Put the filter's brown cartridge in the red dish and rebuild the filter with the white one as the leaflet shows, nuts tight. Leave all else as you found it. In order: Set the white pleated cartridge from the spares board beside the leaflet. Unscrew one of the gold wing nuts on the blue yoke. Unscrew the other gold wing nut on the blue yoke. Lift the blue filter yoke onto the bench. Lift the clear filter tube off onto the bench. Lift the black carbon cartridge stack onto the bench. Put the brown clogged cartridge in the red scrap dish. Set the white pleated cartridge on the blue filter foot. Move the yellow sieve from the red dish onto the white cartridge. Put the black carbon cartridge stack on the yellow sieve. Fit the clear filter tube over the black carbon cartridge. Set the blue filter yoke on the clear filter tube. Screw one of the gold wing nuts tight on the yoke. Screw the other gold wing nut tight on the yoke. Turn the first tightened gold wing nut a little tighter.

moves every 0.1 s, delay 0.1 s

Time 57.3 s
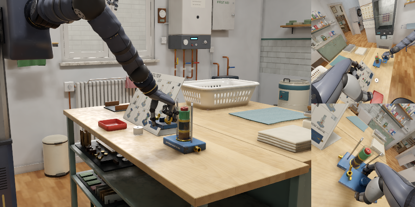C511 R506579558500600500591500542053t516513625i523581625m507581625r490543556l478542551e452474499 L443461660492594466403500523047t515496625i515411626m506457574r490460566l479461559e377464728

R491540493499501500500e485543496
R493535495e485539498
R494530496500501500500e488532501
R497524498e491525502
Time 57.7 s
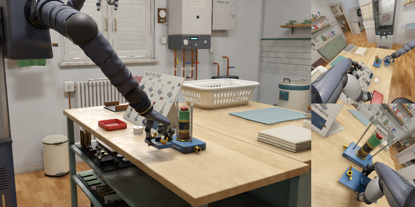C511 R502597555500600499591500541053t515513625i524581625m506581625r490543556l478542551e446492498 L443461660492594466403500523047t515496625i515411626m506457574r490460566l479461559e377464728

R498519500e493521503
R499513500e496515503
R499508500e498509503
R500504500e500504502
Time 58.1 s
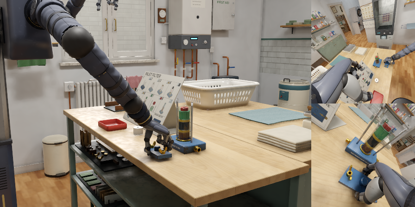C511 R502605555500600500591500541053t515513625i524581625m506582625r490543556l478542551e443501499 L443461660492594466403500523047t515496625i515411626m506457574r490460566l479461559e377464728

hold
hold
R499499500
R499500500t501521496i500490499m499490498
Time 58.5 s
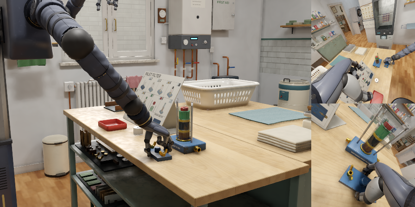C511 R502606555500600500591500541053t515513625i524581625m506582625r490543556l478542551e443503499 L442461660492594466403500523047t515496625i515411626m506457574r490460566l479461559e377464728

Rt500507500i500497500m500496500
R499501500t500499500i500501500m500501500
Rt500498500i500502500m500502500
R500499500t500498500i500504500m500504500
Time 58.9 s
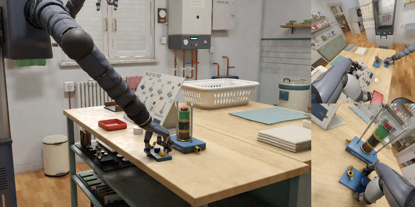C511 R502606555500600500591500540056t515511625i524582625m506582625r490543556l478542551e443503499 L442461660492594466403500523047t515496625i515411626m506457574r490460566l479461559e377464728

R500488500t500497500i500504500m500505500
R501476500t500488500i500511500m500512500r500498504l501498502
R503471499500501500500t500482500i500518500m500518500r500499504l501498503
R506470497500503500500t500481498m500518500r500498507l501498506
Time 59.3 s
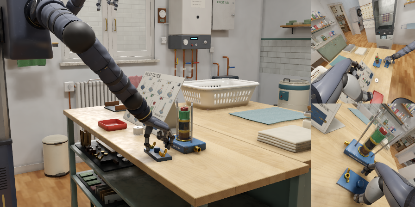C511 R502599555500600500591500540072t515504625i524591626m506591626r490542557l478541552e444498498 L443461660492594466403500523047t515496625i515411626m506457574r490460566l479461559e377464728

R518468494500505500500r500500504
R531466491500506500500i500504499
R537464492500506501500r500500502l500500502
R539463497500507501500r500500502l500500502
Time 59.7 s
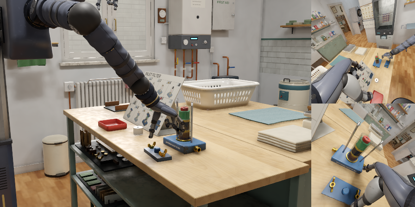C511 R514583552500600500595500532096t515488623i524604625m506606626r490541563l479539557e450482499 L442461660492594466403500523047t515496625i515411626m506457574r490460566l479461559e377464728

R538462504500508500500r500500502
R533460511500508500500r500500502
R527460521500508500500
R520462530500509500500r500499501
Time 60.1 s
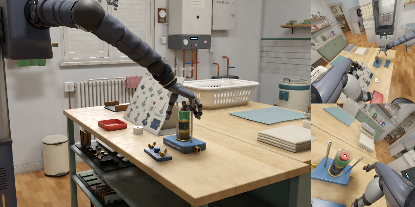C511 R527568555500600500598500522096t515488623i524605625m506606626r490541565l478539559e451482499 L442461660492594466403500523047t515496625i515411626m506457574r490460566l479461559e377464728

R512467538500509500500
R505472541499508499500
R499481540499507499500
R495489534500506500500
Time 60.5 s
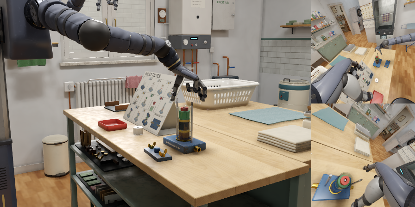C511 R532554571500600500600500510096t515488623i524605625m506606626r490540566l478539559e454496505 L442461660492594466403500523047t515496625i515411626m506457574r490460566l479461559e377464728

R495498523500504500500
R496504513500503500500
R498504505500502500500
hold
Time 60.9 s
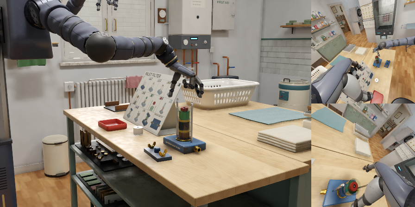C511 R530554580500600500600500504096t515488623i524605625m506606626r490540566l478539559e457505513 L442461660492594466403500523047t515496625i515411626m506457574r490460566l479461559e377464728

hold
hold
hold
R499510500t500508502i500496501m500497500
R498521500t500517502i500488501m500488500
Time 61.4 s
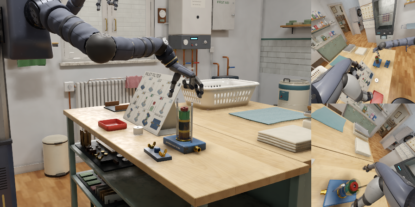C511 R530554580500600500600500503096t515488623i524605625m506606626r490540566l478539559e457506513 L442461660492594466403500523047t515496625i515411626m506457574r490460566l479461559e377464728

R498528500
R499527500t500512500i500493499m500489500
R499523500t500509500i500493499m500489500
R499516500t500511500i500490500m500488500
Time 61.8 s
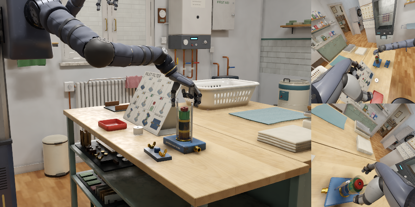C511 R529565580500600500600500503074t515505625i524592626m506594626r490540566l478539559e456510514 L442461660492594466403500523047t515496625i515411626m506457574r490460566l479461559e377464728

R499508500t500512500i500489500m500488500
Ri500489500m500488500
R500500500t500499500i500501500m500500499
Rt500506499i499500500m500498499r500500498l501500499
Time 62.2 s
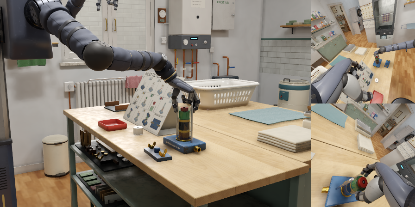C511 R529569580500600500600500503052t515514625i524581626m506582626r490540566l478539559e455512515 L442461660492594466403500523047t515496625i515411626m506457574r490460566l479461559e377464728

Rt501516497i499497499m500495498r500500497l501500497
Rt501518496i499493499m500492498
R500498501t501519497i500489499m500488498r500500497
R500492501i500488499m500487498r500500497l501500498
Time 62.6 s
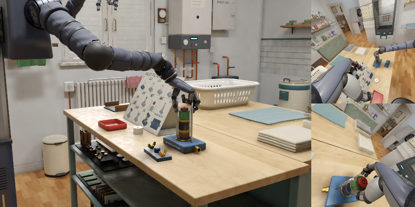C511 R529569580500600500600500503050t516517624i523582625m506582625r490540563l479539557e455512515 L442461660492594466403500523047t515496625i515411626m506457574r490460566l479461559e377464728

R500483500l501501498
R500472499t500520496i499490499r500500497l500501498
R499465500i499492499l500500498
R500461500r500501497l500500498e506482495
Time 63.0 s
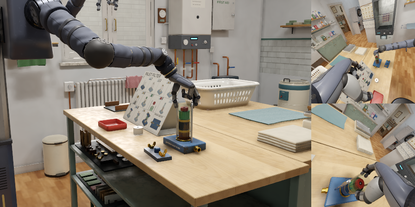C511 R529562580500600500600500503050t516515624i524580625m506580625r490540560l479540554e456509514 L443461660492594466403500523047t515496625i515411626m506457574r490460566l479461559e377464728

R500461500
R500461500
R500462500t501521496i499491499r500501498l500501499
R500461500
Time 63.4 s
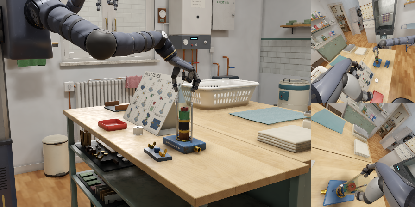C511 R529546580500600500600500503050t515516624i524580625m506581625r490541558l479540552e458502512 L442461660492594466403500523047t515496625i515411626m506457574r490460566l479461559e377464728

R499462500
R499467500r499501499l500501499
R500473499500501500500
R503476494500504500500
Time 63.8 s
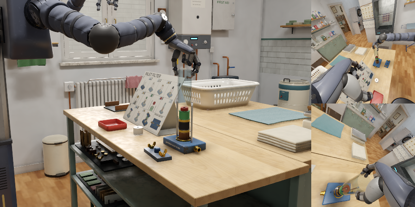C511 R529529580500600500600500503050t515516624i524580625m506581625r490542556l478541551e461498513 L442461660492594466403500523047t515496625i515411626m506457574r490460566l479461559e377464728

R507478486500509500500
R512482473500513500500
R517487462500515500500
R519502457500515500500
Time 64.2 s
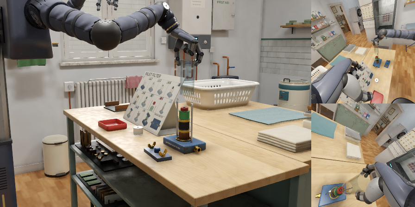C511 R532521574500600500600500491050t515516624i524580625m506581625r489542556l478542551e462495513 L442461660492594466403500523047t515496625i515411626m506457574r490460566l479461559e377464728

R519517456500515500500
R518530460500514500500
R517537465500512500500
R515542469499510500500e495503496
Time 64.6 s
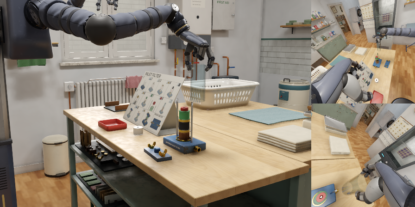C511 R541529554500600501594501467050t515516624i524580625m506581625r489542556l478542551e458492507 L442461660492594466403500523047t515496625i515411626m506457574r490460566l479461559e377464728

R512545472499510499500
R511547475500509499500
R510548477500508500500
R508547480500508500500
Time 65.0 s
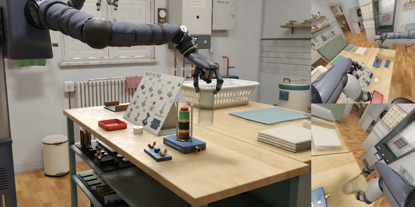C511 R547549541500600500589501454050t515516624i524580625m506581625r489542556l478542551e457498508 L442461660492594466403500523047t515496625i515411626m506457574r490460566l479461559e377464728

R507545483499507499500t502521496r500501500
R506541487499506499500
R505535490500506500500
R503528494500505500500
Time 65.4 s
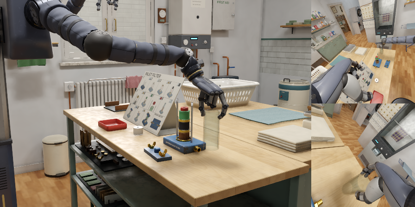C511 R550566535500600500584500446050t516516624i524580625m506581625r490543556l478542551e457505512 L443461660492594466403500523047t515496625i515411626m506457574r490460566l479461559e377464728

R501522497500504499500
R500516499
R500511500
R500505500
